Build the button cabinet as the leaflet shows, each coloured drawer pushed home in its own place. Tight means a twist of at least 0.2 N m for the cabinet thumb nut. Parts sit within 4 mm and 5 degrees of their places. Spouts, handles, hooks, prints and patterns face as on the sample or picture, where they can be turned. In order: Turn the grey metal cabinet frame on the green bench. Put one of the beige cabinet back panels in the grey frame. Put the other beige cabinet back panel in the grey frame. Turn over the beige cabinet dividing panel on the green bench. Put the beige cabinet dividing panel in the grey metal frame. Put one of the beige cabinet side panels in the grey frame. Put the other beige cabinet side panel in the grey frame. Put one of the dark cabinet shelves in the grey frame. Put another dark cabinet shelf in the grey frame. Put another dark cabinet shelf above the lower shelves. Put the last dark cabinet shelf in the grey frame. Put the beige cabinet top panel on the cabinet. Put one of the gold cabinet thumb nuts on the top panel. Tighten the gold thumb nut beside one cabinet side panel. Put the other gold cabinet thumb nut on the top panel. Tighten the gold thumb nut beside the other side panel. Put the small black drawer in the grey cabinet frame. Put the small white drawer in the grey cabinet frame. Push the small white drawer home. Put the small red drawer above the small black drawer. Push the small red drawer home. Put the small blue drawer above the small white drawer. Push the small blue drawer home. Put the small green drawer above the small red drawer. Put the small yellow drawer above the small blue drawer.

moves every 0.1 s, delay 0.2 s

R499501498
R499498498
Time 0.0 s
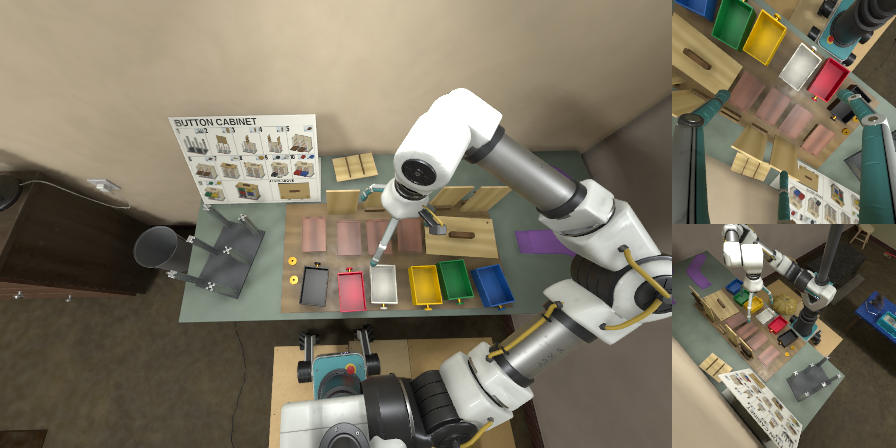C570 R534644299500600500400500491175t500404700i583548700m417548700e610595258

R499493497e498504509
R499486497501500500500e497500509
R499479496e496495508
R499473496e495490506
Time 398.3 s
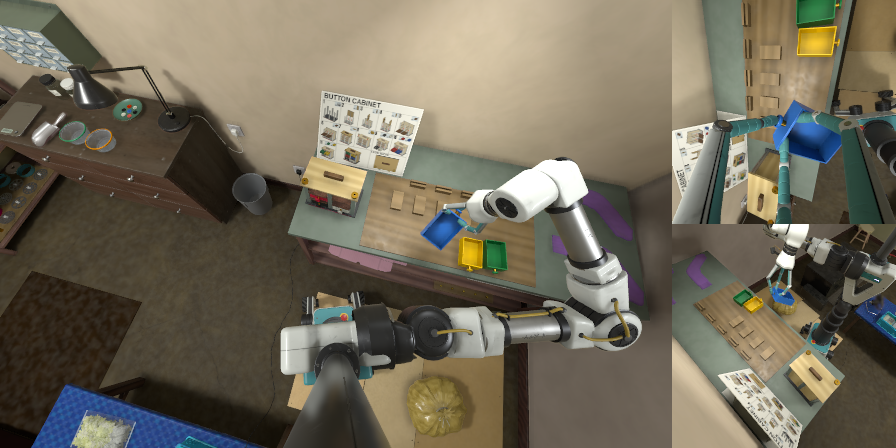C570 R595679324506595529436526428031t500483700i521512700m479512699e646650244

R416529497497453486500e473498590
R416529498497453486500e462498593
R416528498497454486500e452497594
R415528497497454486500e444492590
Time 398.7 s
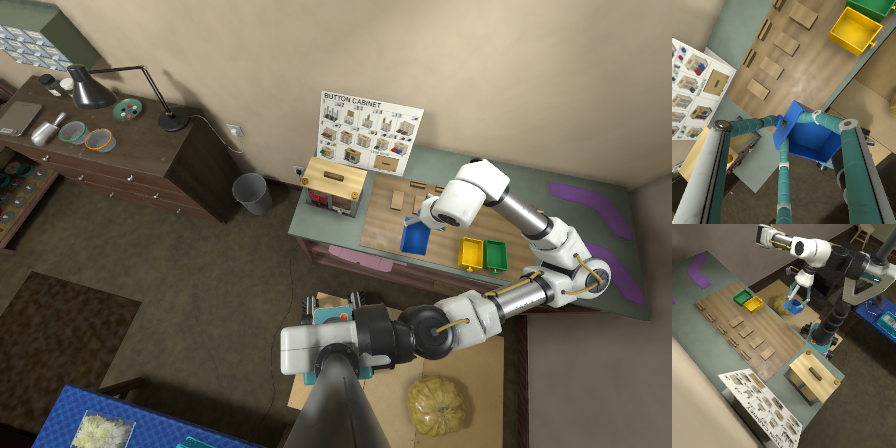C570 R565689323506595529491530405031t500483700i521512700m479512699e641650269

R415529497496454486500e437486583
R415529497497454486500e430482575
R416529497496453486500e424489568
R416529497497453486500e419490560
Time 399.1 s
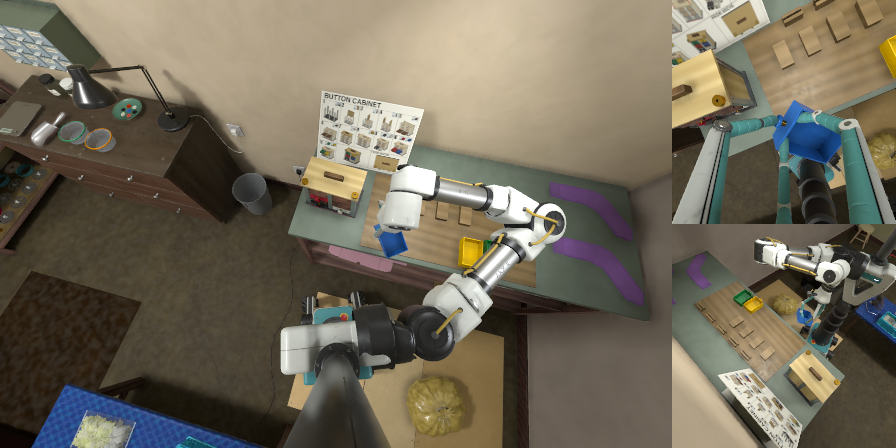C570 R539698323507596529543523413031t500483700i521512700m479512699e624647299

R416530497496453486500e414496552
R416529497496454486500
R419529497496454487500
R427528496496454487500
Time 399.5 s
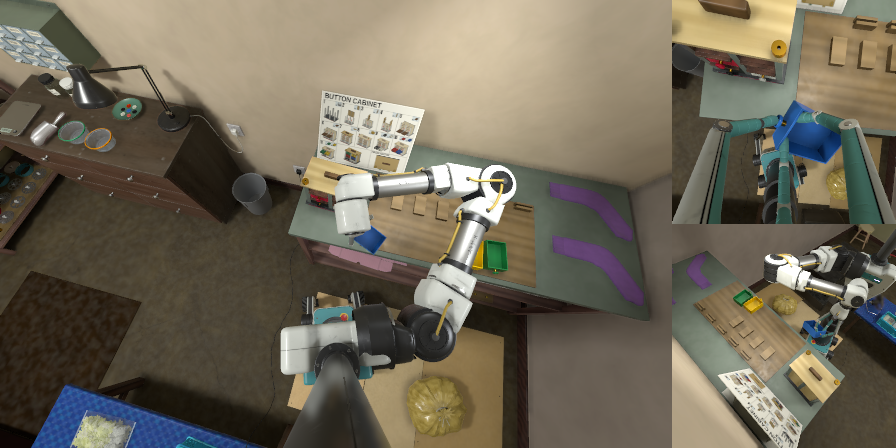C570 R514708323508596528583509445031t500483700i521512700m479512699e597641321

R439527497497454487500
R454524497497454487500
R468522498496454487500
R482521498496454487500
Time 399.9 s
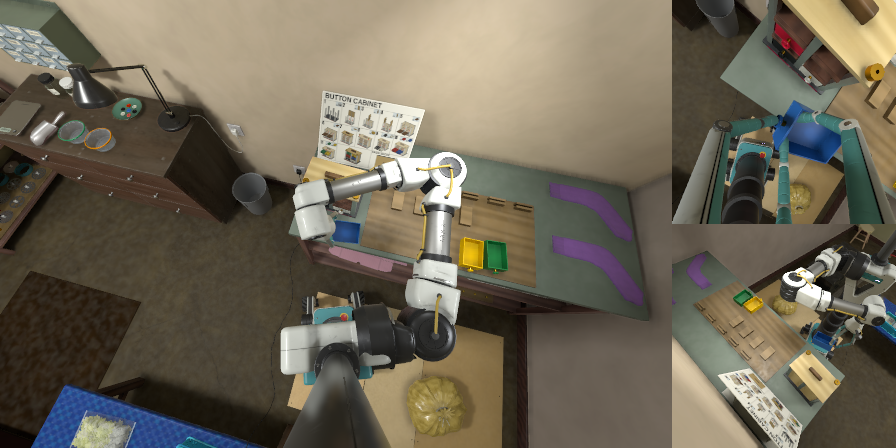C570 R492716323508596528600493493031t500483700i521512700m479512699e571643331

R494520498496454487500
R506518498496454486500
R514517498496453486500
R520516498496453486500
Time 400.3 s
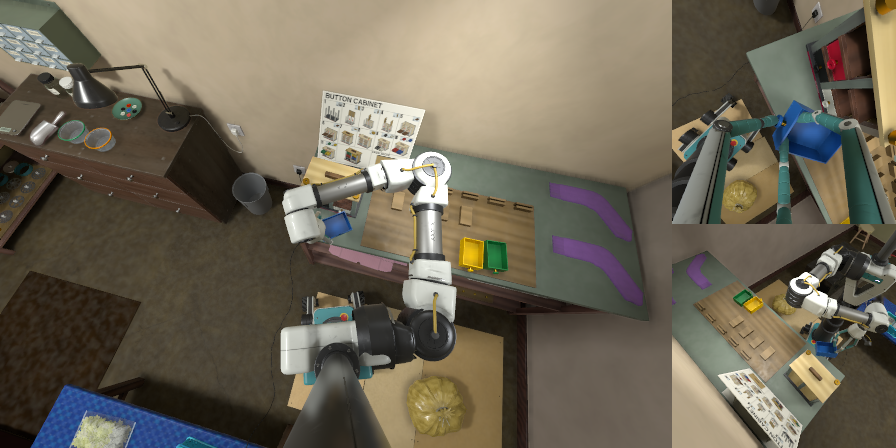C570 R487723323508596528589480542031t500483700i521512700m479512699e563645333

R522516499496454486500
R521517501496460488500
R518518504496467490500
R513516505497478493500
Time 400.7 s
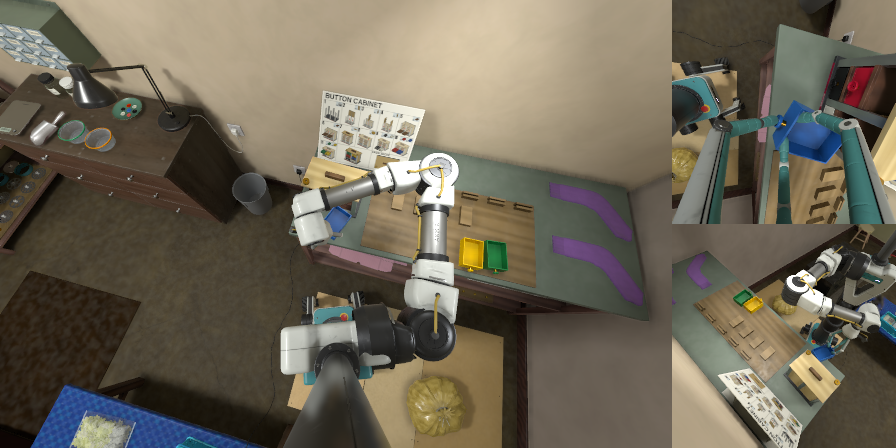C570 R493728323509596528553472580031t500483700i521512700m479512699e568645332

R507511505
R503507503500495498500
R500503501
hold
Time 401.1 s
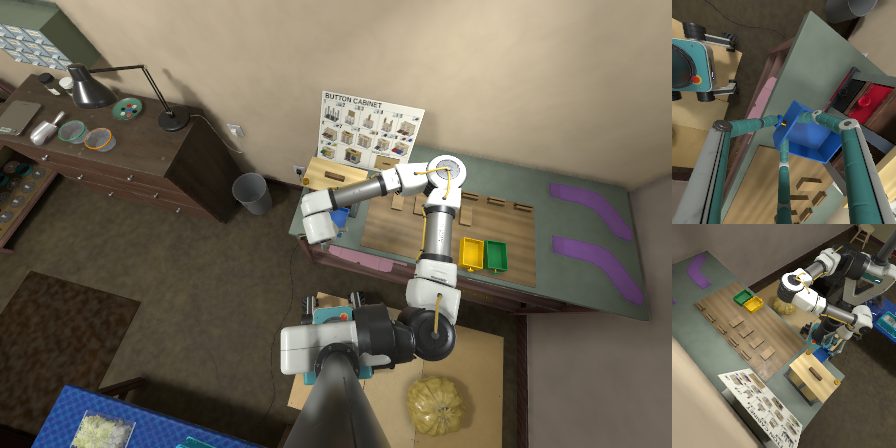C570 R497733325509596527531472591031t500483700i521512700m479512699e573646331

hold
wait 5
R500501501
R501501503499500501500
R502501507
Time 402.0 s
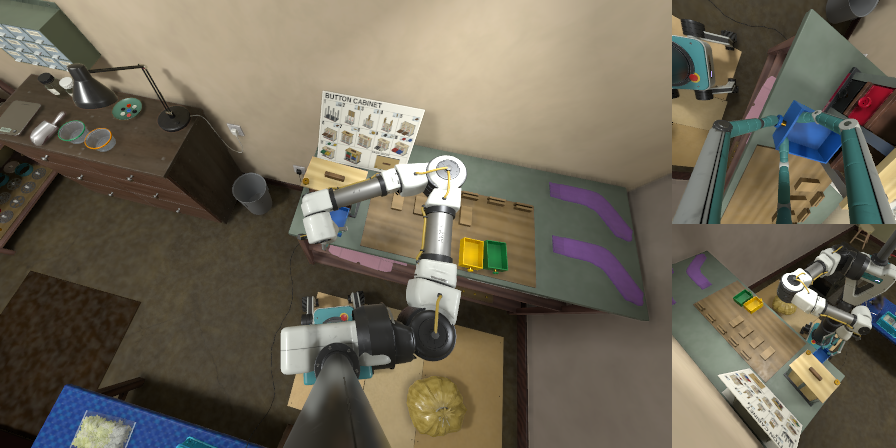C570 R497733325509596527530471591031t500483700i521512700m479512699e573647331

R503501509
R503501511
R503501511
R503500509
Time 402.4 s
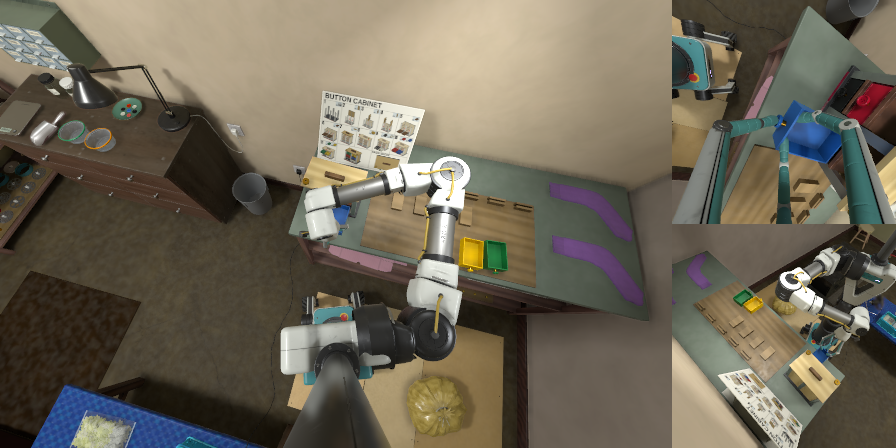C570 R498733328508596526530472591031t500483700i521512700m479512699e576647330

R502500507
hold
hold
hold
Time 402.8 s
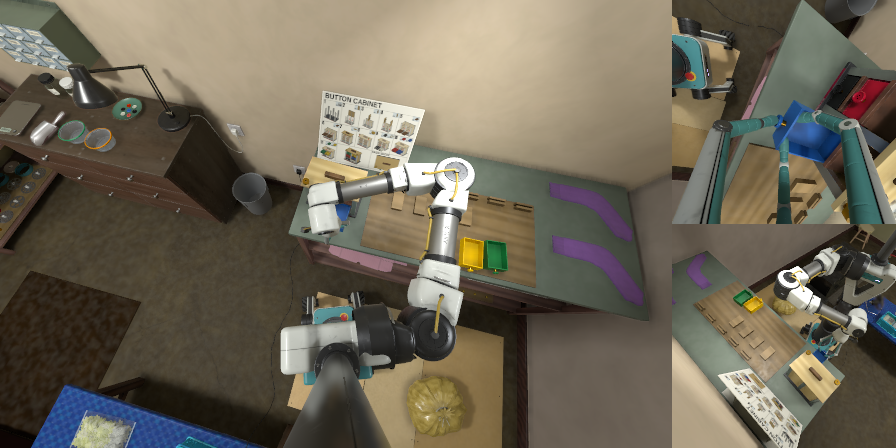C570 R499733331508596526530473591031t500483700i521512700m479512699e578647330

hold
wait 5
R500501503500501500500
R502502509
R506502520e514501496
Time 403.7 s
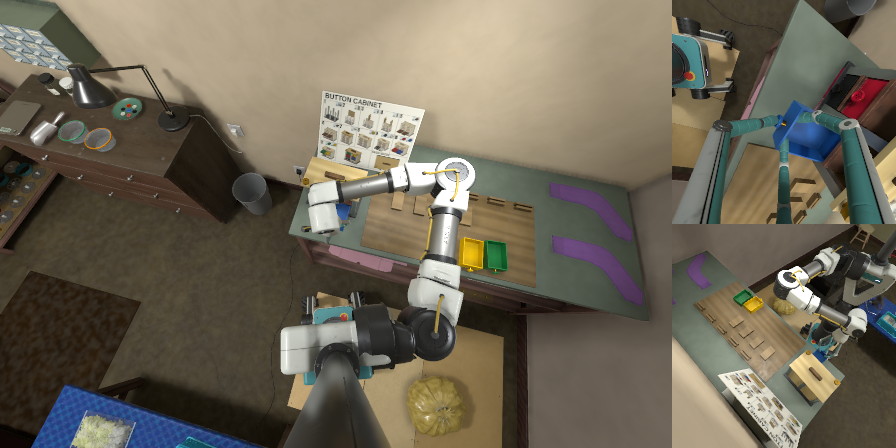C570 R500733331508596526530472591031t500483700i521512700m479512699e579647330

R509501528e517500495
R511500534
R511500535
R510500530
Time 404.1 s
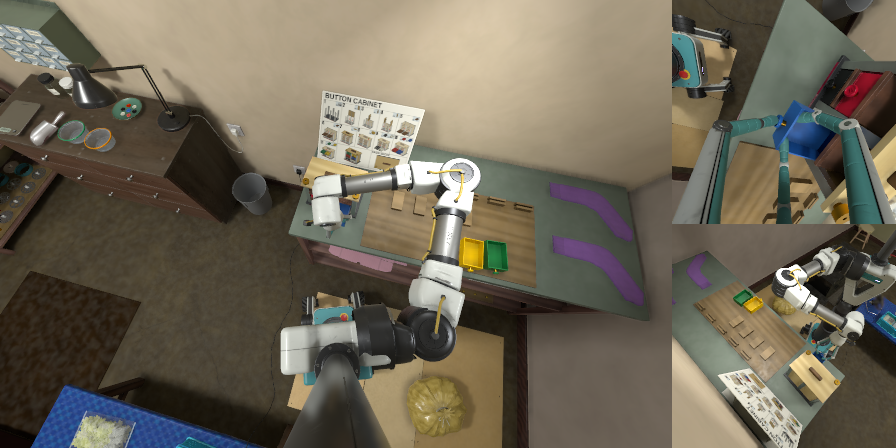C570 R502733338508596526531473591031t500483700i521512700m479512699e581646328

R508501524
R505501516
R503501510
hold
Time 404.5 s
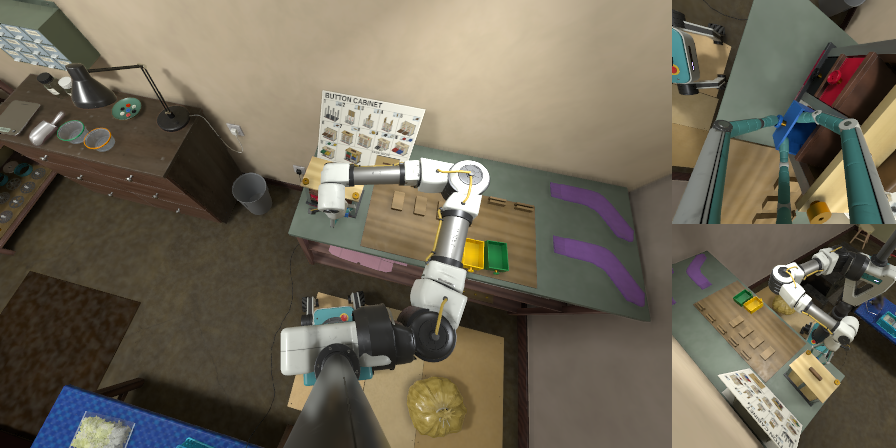C570 R505733347508596526531473591031t500483700i521512700m479512699e586646326

R500500502
hold
hold
hold
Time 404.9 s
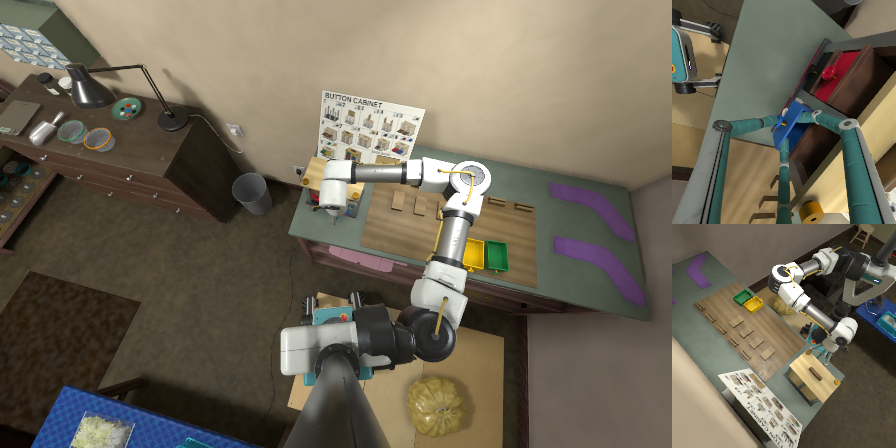C570 R506733349508596526531473591031t500483700i521512700m479512699e587646326

hold
Rt500495499i499500500m500499500
Rt500496498
Rt500496498
Rt500494499
Rt500490501m500501500
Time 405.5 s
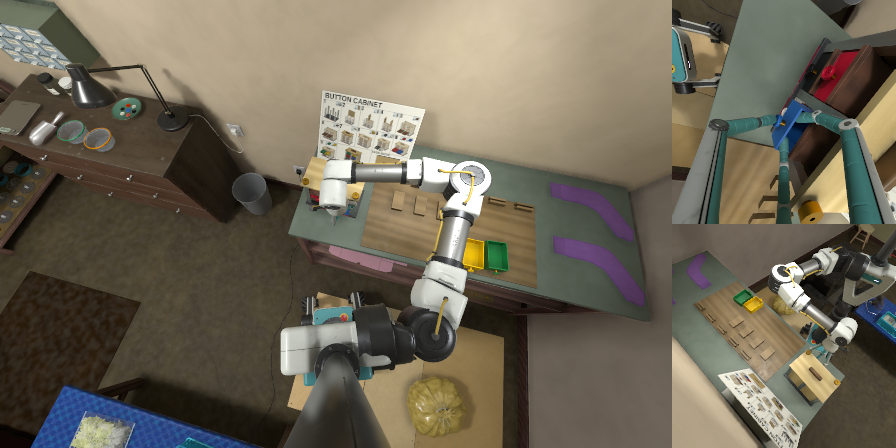C570 R506733350508596526531473591034t500479699i521512700m479512700e587646326

Rt500490502
Rt500495501
Rt500499500
Rt500501500
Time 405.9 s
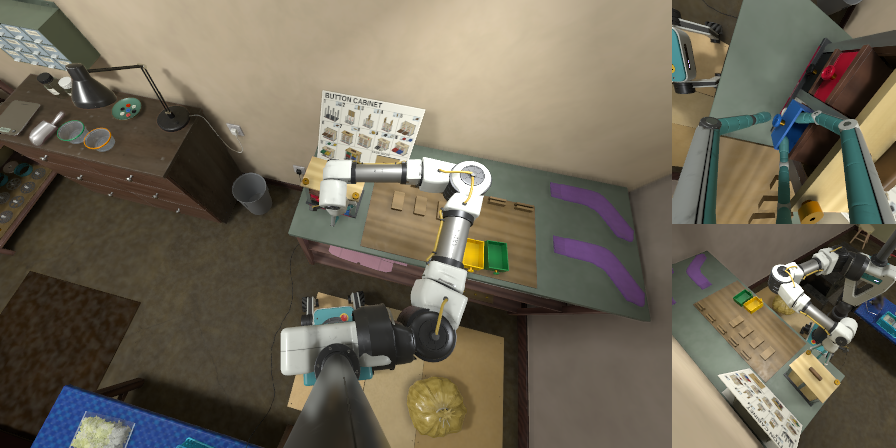C570 R506733350508596526531472591040t500469700i521512700m479512700e587646326

Rt500501500
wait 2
R499497499502500499500
R499493499504499498500
R498489497506499497500
R497486495507499497500
R496489489509500497500
